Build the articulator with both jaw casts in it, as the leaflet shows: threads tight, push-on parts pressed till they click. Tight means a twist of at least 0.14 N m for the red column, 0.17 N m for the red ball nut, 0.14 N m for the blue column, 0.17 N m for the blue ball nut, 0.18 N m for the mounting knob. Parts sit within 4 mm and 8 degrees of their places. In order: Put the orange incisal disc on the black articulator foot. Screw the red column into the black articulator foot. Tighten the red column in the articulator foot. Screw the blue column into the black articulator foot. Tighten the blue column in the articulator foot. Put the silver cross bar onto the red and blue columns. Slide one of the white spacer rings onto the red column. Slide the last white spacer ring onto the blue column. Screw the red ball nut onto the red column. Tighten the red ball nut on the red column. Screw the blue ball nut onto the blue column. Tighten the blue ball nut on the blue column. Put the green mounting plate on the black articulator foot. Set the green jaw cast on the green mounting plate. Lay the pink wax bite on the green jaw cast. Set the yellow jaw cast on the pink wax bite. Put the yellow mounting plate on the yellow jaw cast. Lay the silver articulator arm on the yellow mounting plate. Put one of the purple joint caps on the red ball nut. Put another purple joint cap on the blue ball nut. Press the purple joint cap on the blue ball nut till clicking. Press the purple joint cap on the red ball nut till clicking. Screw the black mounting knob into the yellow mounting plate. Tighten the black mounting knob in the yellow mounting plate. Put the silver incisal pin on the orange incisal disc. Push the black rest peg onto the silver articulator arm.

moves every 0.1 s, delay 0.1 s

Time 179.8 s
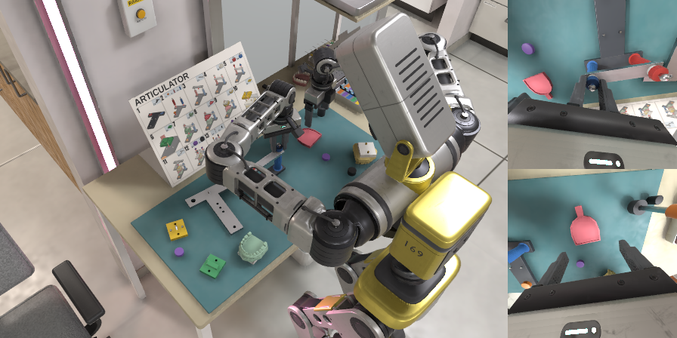C549 R546753526500600500561500579094e618690526 L514751489500600500401500487023e480693425

L499500500500552501500e501499501
L500500500500532501500
L500500500500511500500
L500500500500502500500
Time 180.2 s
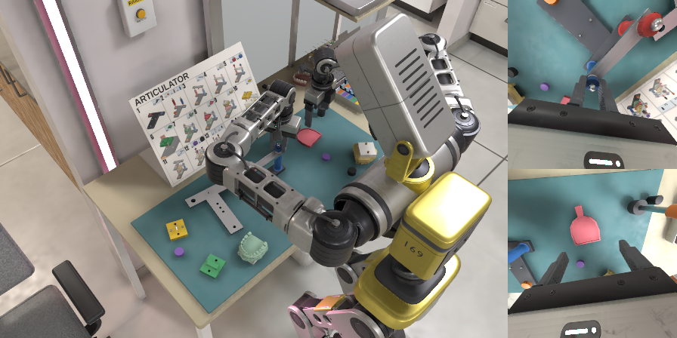C549 R546753526500600500561500579094e618690526 L514751489500600500407500536023e480693425

hold
L500500500500500500510
hold
hold
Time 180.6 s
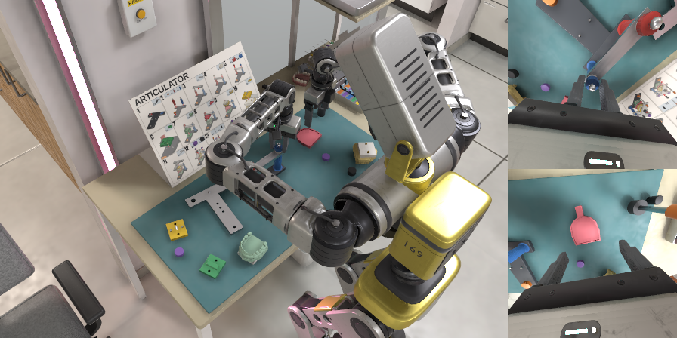C549 R546753526500600500561500579094e618690526 L514751489500600500407500536033e480693425

hold
L500500500500496500500
L500500500500477500500
L500500500500456500500
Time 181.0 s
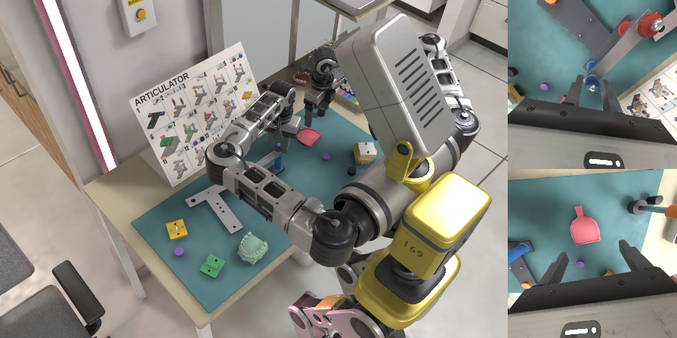C549 R546753526500600500561500579094e618690526 L514751489500600500402500522033e480693425

L500501500500446500500e501498501
L500501500500444500500
L500500500500444500500
L500500500500444500500e500499500
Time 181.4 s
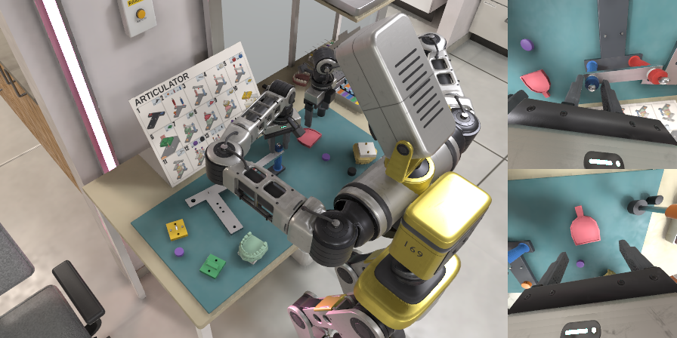C549 R546753526500600500561500579094e618690526 L514751489500600500418500443033e480693425

L500500500500444500500
L500499500500444500500
L500500500500444500500e501498501
L500500500500444500500
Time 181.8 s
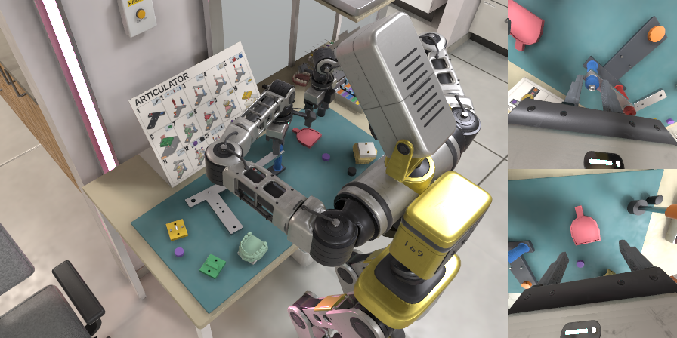C549 R546753526500600500561500579094e618690526 L514751489500600500498500400033e480693425

L500500500500444500500
L500500500500444500500e501497501
L500500500500444500500
L500499500500445500500
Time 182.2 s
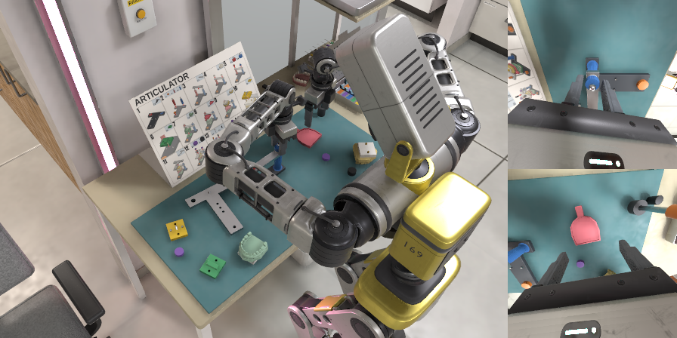C549 R546753526500600500561500579094e618690526 L514751489500600500566500425033e480692425

L500500500500445500500
L500501500500444500500e500498500
L500500500500444500500
L500500500500444500500
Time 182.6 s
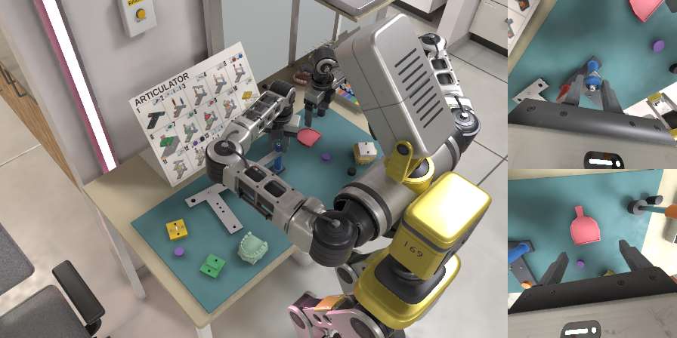C549 R546753526500600500561500579094e618689526 L514751489500600500600500499033e480691425

L500501500500444500500e501498501
L500500500500444500500
L500499500500444500500
L500499500501444500500e500497500
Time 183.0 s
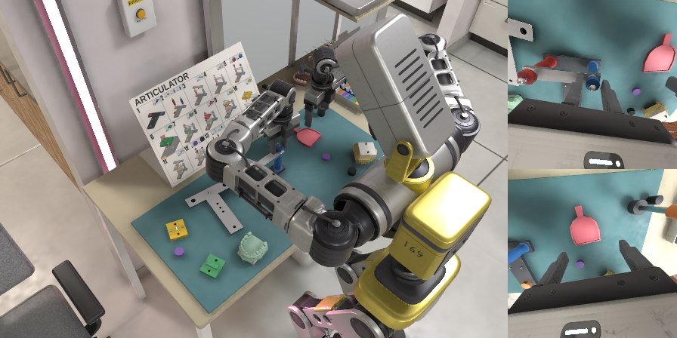C549 R546753526500600500561500579094e618690526 L514751489500600500567500574033e480691426

L500500500501444500500
L500500499500448500467
L500500500500468500500
L500500500500489500500
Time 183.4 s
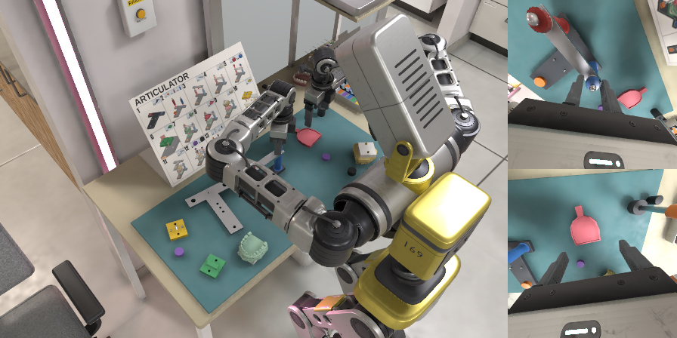C549 R546753526500600500561500579094e618690526 L514751489500600500504500600023e480690425

hold
L500500500500504500500
L500500500500523500500e500499500
L500500500500543500500
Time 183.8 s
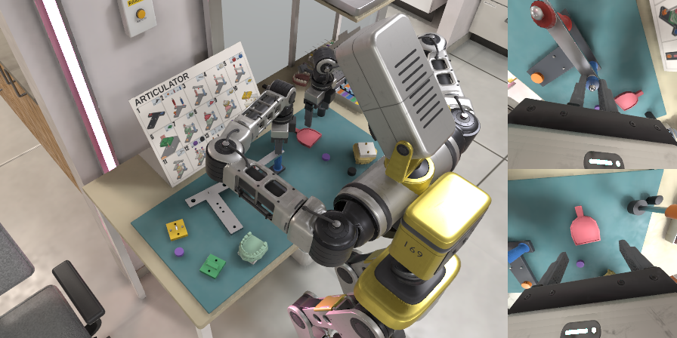C549 R546753526500600500561500579094e618690526 L514751489500600500517500599022e480690425

L500500499500553500500
L500500499500554500500e500499500
L500500499499554500500
L500500499499555500500
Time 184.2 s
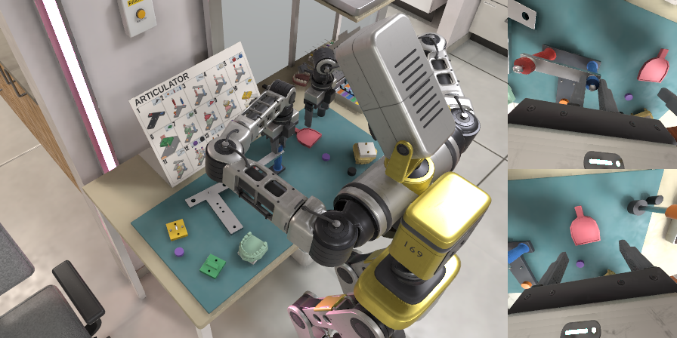C549 R546753526500600500561500579094e618690526 L514751489500600500583500556022e480691425

L500500499500555500500
L500500499500555500500e499500499
L500500499499554500500
L500500499499554500500
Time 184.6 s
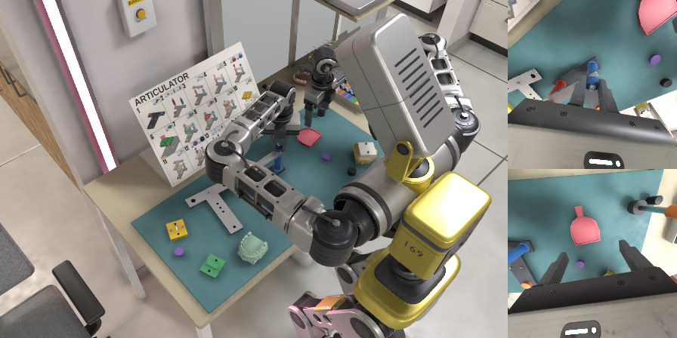C549 R546753526500600500561500579094e618689526 L514751489500600500597500478022e480691425

L499500499500555500500
L499500499500555500500e500499500
L500500500500555501500
L500500500500556501500
